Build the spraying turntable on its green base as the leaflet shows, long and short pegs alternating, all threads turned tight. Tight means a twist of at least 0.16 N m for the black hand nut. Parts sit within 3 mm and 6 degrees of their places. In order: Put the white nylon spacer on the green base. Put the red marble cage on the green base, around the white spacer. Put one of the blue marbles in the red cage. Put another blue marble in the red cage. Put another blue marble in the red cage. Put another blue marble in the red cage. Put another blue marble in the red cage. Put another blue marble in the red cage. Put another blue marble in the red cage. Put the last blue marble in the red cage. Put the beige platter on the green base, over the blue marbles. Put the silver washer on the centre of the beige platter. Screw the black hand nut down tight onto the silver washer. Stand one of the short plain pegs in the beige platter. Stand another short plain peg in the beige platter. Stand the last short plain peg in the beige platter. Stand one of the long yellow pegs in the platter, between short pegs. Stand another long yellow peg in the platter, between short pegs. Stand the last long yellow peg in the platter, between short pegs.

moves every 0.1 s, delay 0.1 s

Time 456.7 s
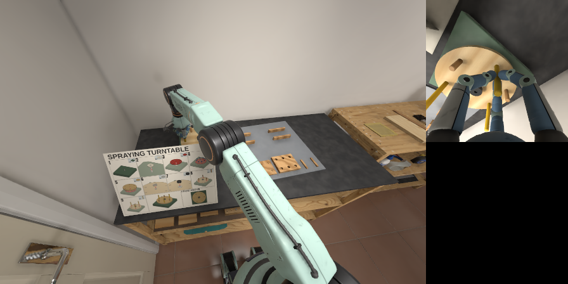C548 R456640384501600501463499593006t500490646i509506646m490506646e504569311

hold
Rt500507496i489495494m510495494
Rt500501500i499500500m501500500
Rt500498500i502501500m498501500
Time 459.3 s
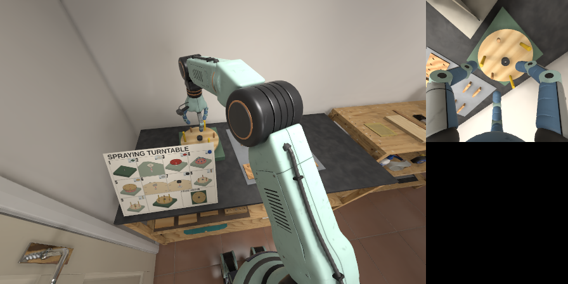C548 R481609376500600501463499593080t500451647i541523647m459524647e521535299

R507500499
hold
hold
hold
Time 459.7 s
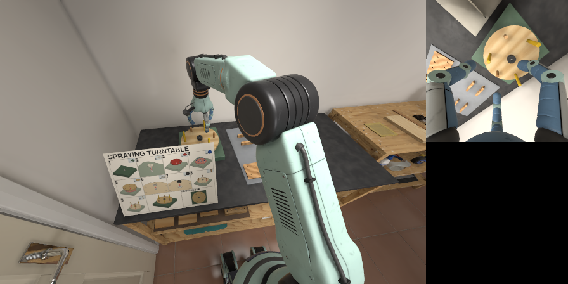C548 R485609375500600501463499593084t500450647i543525647m457525647e524533297

hold
hold
hold
hold
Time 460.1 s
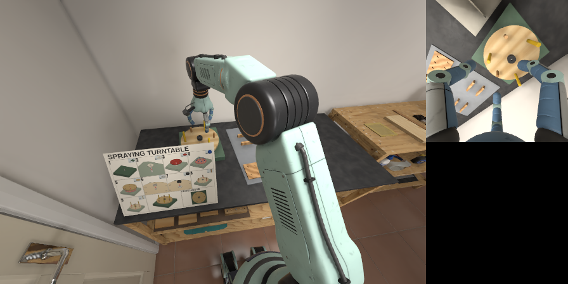C548 R485609375500600500463500593084t500450647i543525647m457525647e523533297

hold
hold
hold
hold
